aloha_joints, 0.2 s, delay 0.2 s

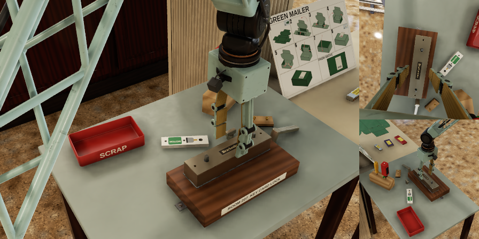R joints -28 43 99 0 37 27, 741 383 126, 2 1 -100, -3 100 1, 73. Torso joints 152. Base. Camera 241 -161 778, 42 66 -63, 84 -54 0
[-0.494, 0.749, 1.725, -0.002, 0.649, 0.465, 0.42, 0.152, 0.000, 0.000, 0.000]

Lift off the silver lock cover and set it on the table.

[-0.494, 0.791, 1.722, -0.002, 0.630, 0.466, 0.42, 0.152, 0.000, 0.000, 0.000]
